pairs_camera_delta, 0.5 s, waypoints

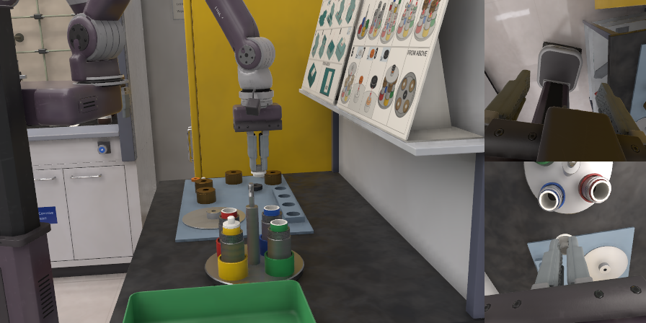R 34 5 1060, 4 97 24, -100 6 -7, 11. L -419 -153 1637, 4 97 23, 96 3 -29, 94. Base. Camera 442, -4 -97 -23

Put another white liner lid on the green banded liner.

R: position x=+23 y=+13 z=-109 rotation rx=-0.8 ry=+0.6 rz=+0.0 grip=-11 | L: position x=+0 y=+0 z=+0 | base forward=+0 left=+0 turn_left=+0.0
